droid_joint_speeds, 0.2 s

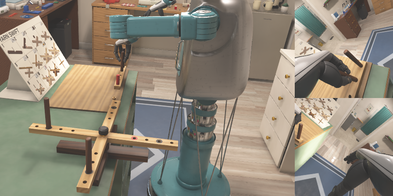R joints 45 124 -49 138 80 -34 38, 348 -419 1016, 0 0 -100, 100 0 0, 96, tips 15 -12 123, 21 106 124, 4 106 125. L joints 91 5 -102 102 43 -73 86, 447 -89 893, 0 0 -100, -92 38 0, 8, tips 15 -32 125, 24 -53 126, 6 -58 126. Torso joints 289. Base. Camera 75 1348 1436, 14 -88 -46, -98 -19 8

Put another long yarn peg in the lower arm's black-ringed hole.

[0.00, 0.00, 0.00, 0.00, 0.00, 0.00, 0.00, 0.00, 0.000, 0.000, 0.000, 0.000, 0.000, 0.000, 0.000, 0.000, 0.000, 0.00, 0.00, 0.02, -0.03, 0.06, 0.02, -0.04, 1.00, 0.005, -0.014, -0.007, -0.003, -0.008, -0.001, 0.000, -0.003, -0.006, 0.001, 0.000, 0.000, 0.00]
